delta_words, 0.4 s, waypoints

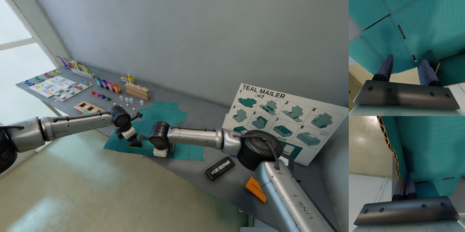R -54 548 257, 0 100 0, 13 0 99, 2. L -235 540 338, 0 100 -1, 74 0 -68, 60. Head 0 47. Camera 1352, 0 73 68, 100 0 0

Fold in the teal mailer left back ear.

R right 0 tipaway 0 close 2 L left 46 up 6 away 35 ccw 15 tipright 1 E501500
